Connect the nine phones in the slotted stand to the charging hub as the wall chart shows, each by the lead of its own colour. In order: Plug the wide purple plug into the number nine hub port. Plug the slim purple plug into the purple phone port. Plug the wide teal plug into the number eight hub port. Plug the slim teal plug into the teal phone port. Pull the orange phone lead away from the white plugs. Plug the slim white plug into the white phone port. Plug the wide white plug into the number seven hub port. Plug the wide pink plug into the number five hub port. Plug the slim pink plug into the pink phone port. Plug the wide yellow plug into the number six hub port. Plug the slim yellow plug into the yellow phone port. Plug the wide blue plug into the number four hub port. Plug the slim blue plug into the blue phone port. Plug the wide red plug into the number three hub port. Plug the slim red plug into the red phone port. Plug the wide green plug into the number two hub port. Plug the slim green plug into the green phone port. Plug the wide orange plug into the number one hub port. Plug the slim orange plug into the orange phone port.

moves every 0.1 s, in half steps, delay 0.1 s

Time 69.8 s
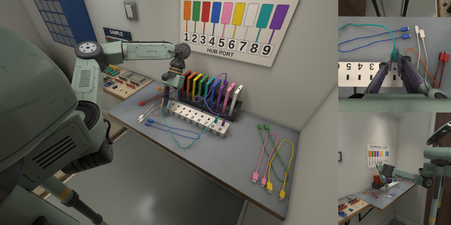C541 R492617397470587460420500560012e423557397

R502498504500500500490
hold
hold
hold
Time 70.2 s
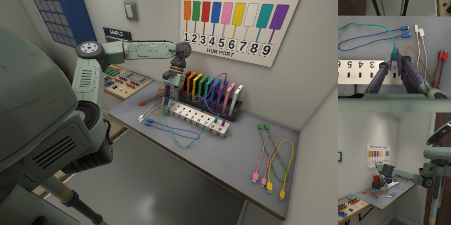C541 R493616398470587460420500560012e424557397

hold
hold
R491496489502500500500
R485494478506500497500
R487506475517500488500
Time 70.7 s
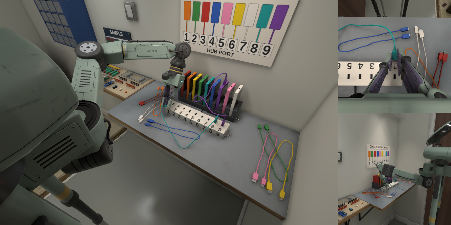C541 R492616396471587461420500560012e424557396

R491524479529500476500e436484476
R496536482540500469500e423484467
R498540484544500466500e420508470
R498538486537500471500e431536480
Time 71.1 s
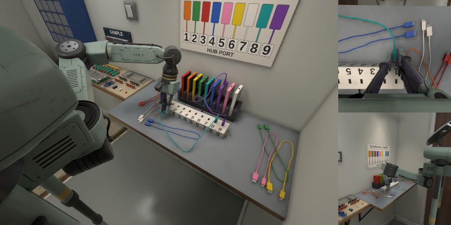C541 R490622392487598484420499560012e411554392

R499534490526500479500e452538488
R501528496513500488500
R500522498504500498510
R500514500500500500506
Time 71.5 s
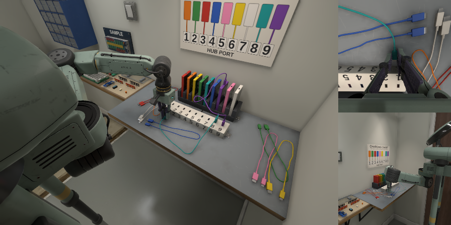C541 R490628390500600500420500560012e400560389

R500506500500500500500
hold
R498500498
R495500495
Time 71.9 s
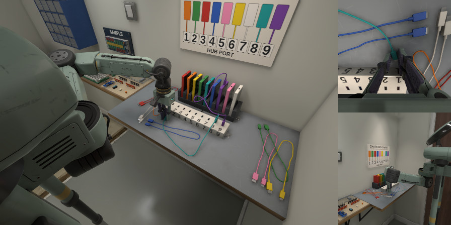C541 R490630390500600500420500560018e400561389

R493500489
R490500485
R488500485
R493500491
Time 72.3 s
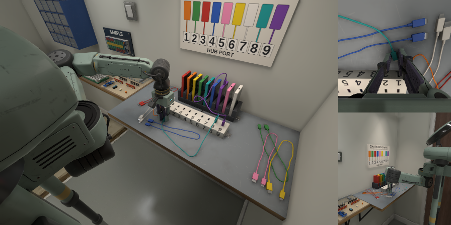C541 R488630387500600500420500560018e398561388

R498500496500500500491
hold
hold
hold
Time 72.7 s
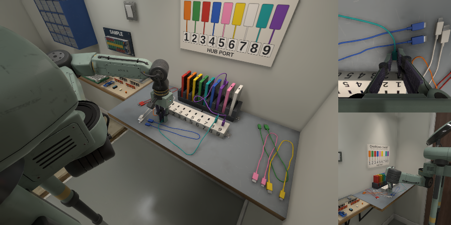C541 R488630387500600500420500560012e397561387

hold
hold
R502498500500482500507
R506498501500462500500
R510496501500442500500e512474498
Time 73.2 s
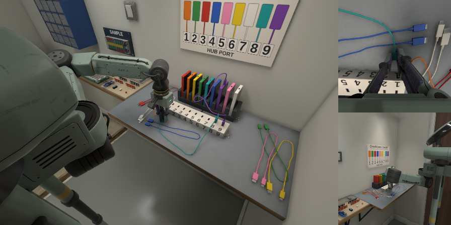C541 R488629387500600500415500552012e398560387

R512496500500426500500e516468498
R512498500500420500500
R512500500500422498500e511512509
R510502501500432498500e507518509
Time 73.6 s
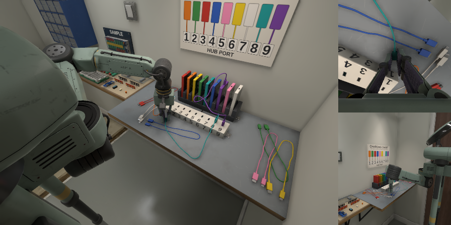C541 R490629387500600500400500501012e401555387

R508504501500444500500
R506502501500458500500
R504502499500472500512
R502502500500486500500
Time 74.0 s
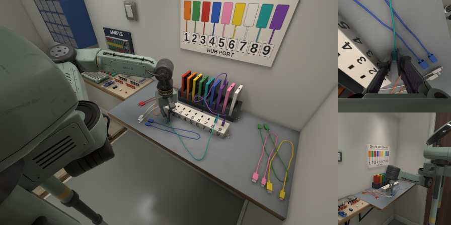C541 R492630387500600500407500464012e402557389

hold
hold
R500496500
R500482498
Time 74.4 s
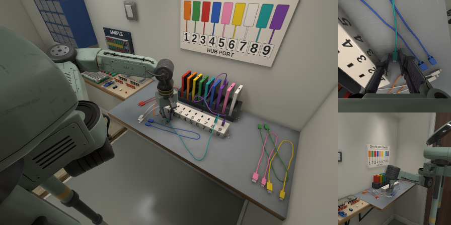C541 R492630387500600500408500460024e403556389

R501466496500500500526
R505458491
R506460485e502494500
R506468487e505508505
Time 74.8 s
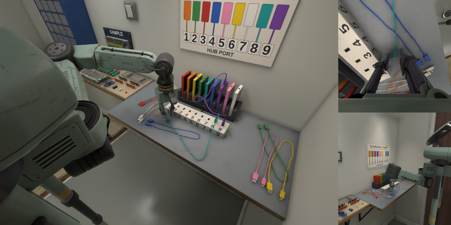C541 R493622386500600500408500460031e403554388

R505478489e503516508
R501490496e503512506
hold
R500500500
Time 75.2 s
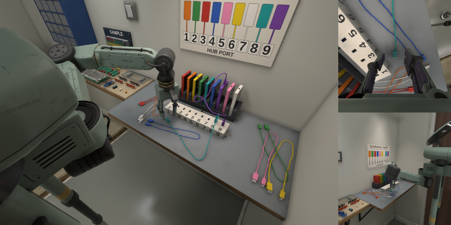C541 R493618384500600500408500460050e403556389

hold
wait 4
R505512491500506500469
R508526483500512500500
R505536491500510500500
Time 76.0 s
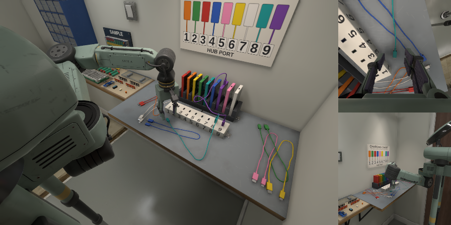C541 R494619383500600500408500462050e404556389

R499540504
R495534511500502500500
R495528509
R497516504
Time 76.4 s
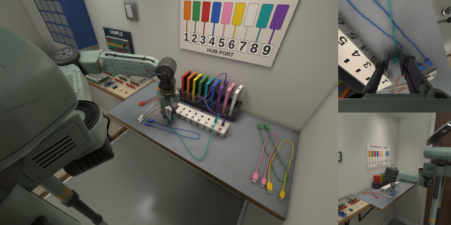C541 R494627383500600500406500466021e404561391

R498506502
hold
hold
R500500500500500500490
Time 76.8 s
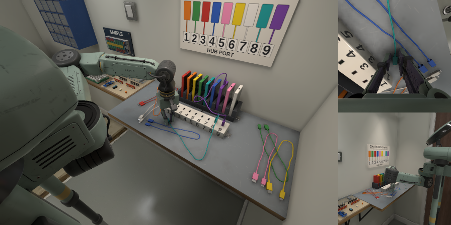C541 R494629384500600500406500467019e404562391

hold
hold
hold
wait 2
R500484498496506499500
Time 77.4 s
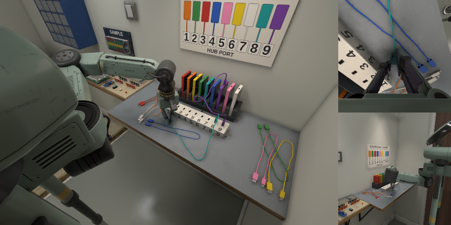C541 R494629384500600500406500467012e404562391

R500470498492516497500
R500462500483534496500
R502464498473550495500e499526506
R507466495466562498500
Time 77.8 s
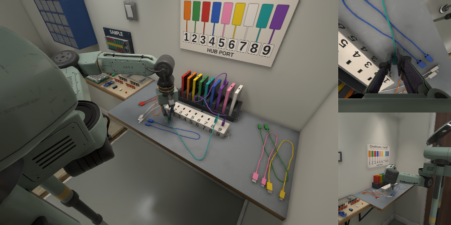C541 R494624383501600494402500479012e402563391

R515466494462572503500
R523472493463572507500e579504532
R527476493465568510500e594464524
R526486495473554513500e589454515
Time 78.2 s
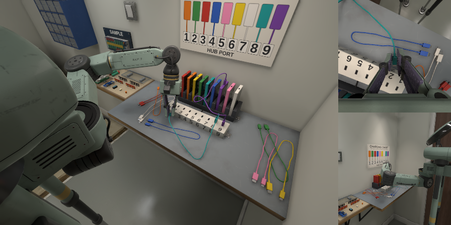C541 R496617382491594468404500529012e412568396

R522498499481542512500e578468510
R519516506487526508500e557478505
R516530512494512503500e535494504
R512524515
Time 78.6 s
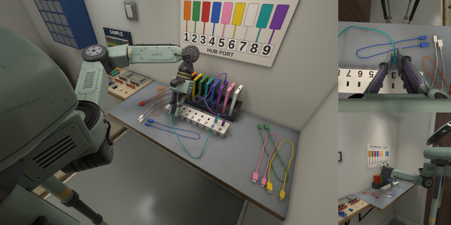C541 R501616382472587460418500558012e429561398

R512510517500502500500
R510494515
R510486513
R512484517
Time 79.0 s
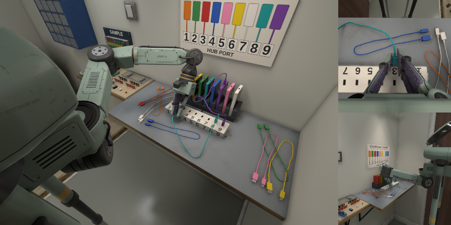C541 R504619385470586459420500560012e433562399

R512488517
R509492511
R504498503502500500490
hold
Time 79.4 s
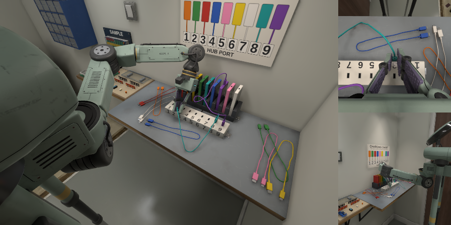C541 R506616388470586459420500560012e435561399

R500500500
hold
hold
hold
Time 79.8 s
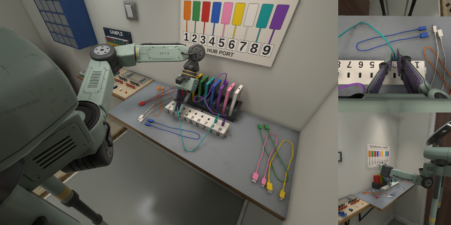C541 R506616388470587460420500560011e435561399

R500478500500496500500
R500454500500490500500
R504434498498474502500e489466489
R510422497494458503500e484460486
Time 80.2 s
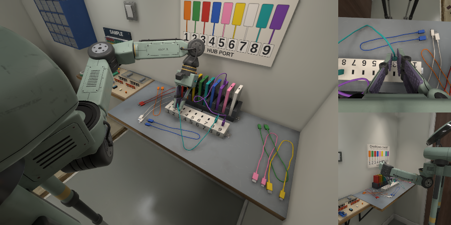C541 R506610388473587459416500555011e434559399

R524408497492444503500e486458484
R540394497492432501500e489474489
R551394502492428501500e494498499
R558400511490426499500e499512504
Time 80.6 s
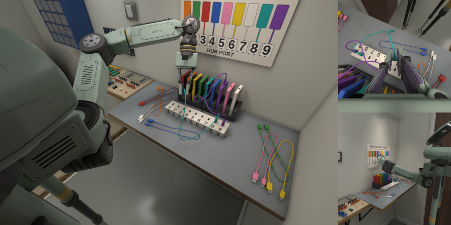C541 R512589387492584447401500514011e431551396

R568408526488422498500e505514505
R575422539490422497500e511514507
R579440552491426495500e517518508
R578460559493432495500e519510506
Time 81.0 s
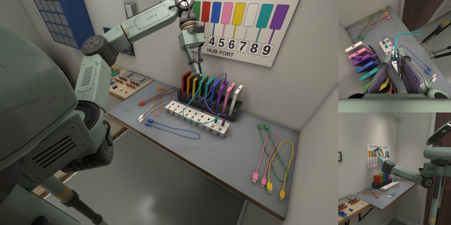C541 R527570394524580446409500459011e433553397

R570476562495440495500e517514506
R561490555497448494500e513514506
R548520544498460496500e503518506
R537546534499472496500e493522507
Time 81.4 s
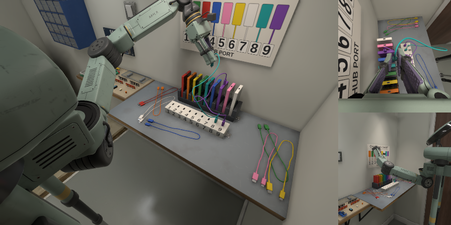C541 R541566405547577457433500426011e437555398

R523562523499484496500e489530509
R512566515
R505554509
R503536506
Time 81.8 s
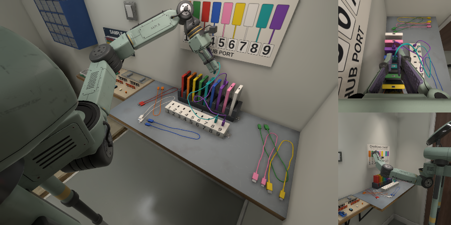C541 R545579410552576461440500420011e435561399

R502518502
hold
hold
hold
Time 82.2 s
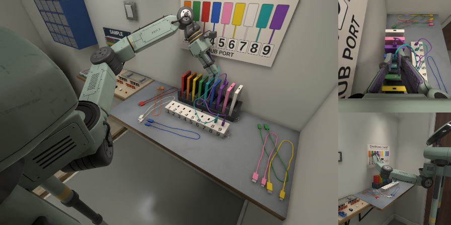C541 R546582410552576462440500420011e435564400

hold
hold
hold
hold
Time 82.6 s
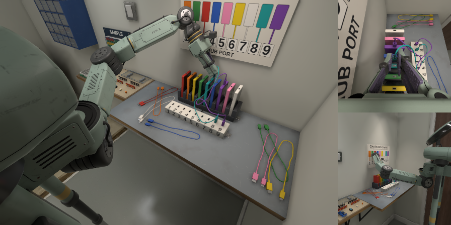C541 R546582410552576462440500420011e435564400

hold
hold
hold
hold
R498502502
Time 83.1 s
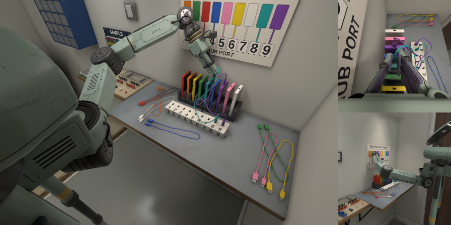C541 R546582410552576462440500420011e435564400

R495502505
R491504507
R491504507
R493506505
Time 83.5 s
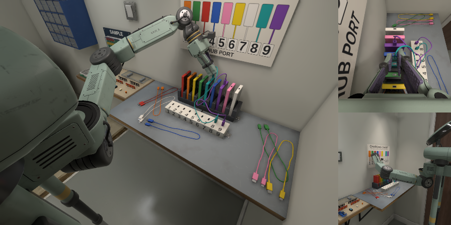C541 R544583411552576462440500420011e434564400

R493506505
R495508505
R497508504
R498510502
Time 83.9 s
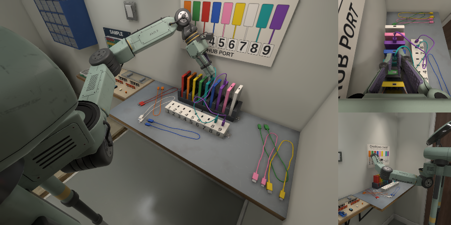C541 R543584412552576461440500420011e433565400

R498510500
R498508500
R500508500
R500512500
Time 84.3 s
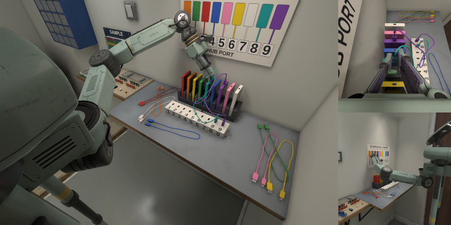C541 R543586412552576462440501420011e433567400

R500514500500500502500
R500516502
R500520500e498502500
R500522500e498500500
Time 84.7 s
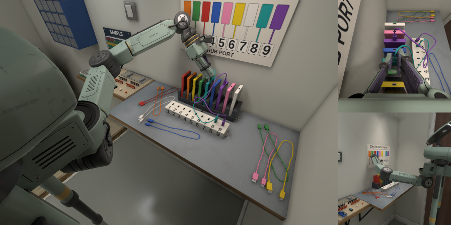C541 R543586412553576462440501420011e432567400

hold
hold
R502508500
R502504500500500502510
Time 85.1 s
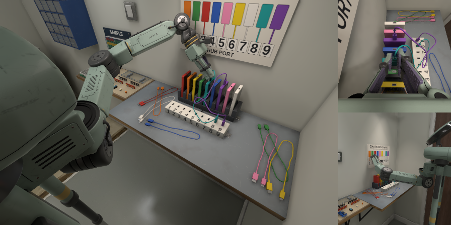C541 R543587412553576462440501420011e432567400

R502502500500500502509
hold
R500500500
R496498502
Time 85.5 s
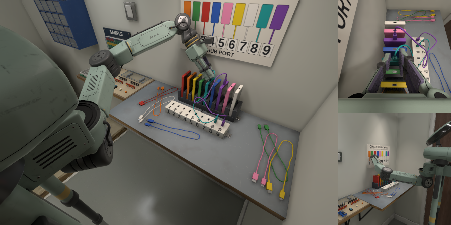C541 R543588412552576462440500420021e432567400

R485486512
R470470520
R462456521505500505500
R460450517510500513500
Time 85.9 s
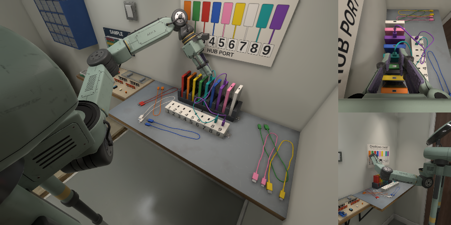C541 R539583415552577462441500420021e431566400

R461448507515500522500e504432481
R455450494520500528500e501422476
R440466473517500524500e472438473
R424486453515500520500e440466475
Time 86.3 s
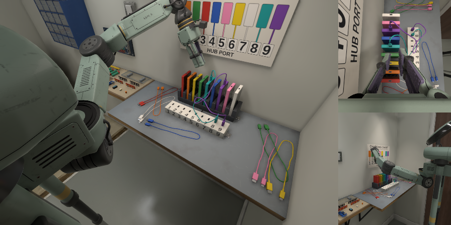C541 R527572414537589473441500420021e428550395

R410506445512500517500e425500483
R400520440512500517500e415508481
R399540448510502519500e414508473
R402556458510502519519
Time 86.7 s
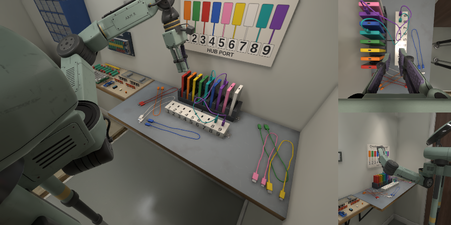C541 R510575404528594481441501419021e415550392

R407576469510500519500
R415586481510500517500
R422592488510500517500e438524474
R426594491510500517500e446522473
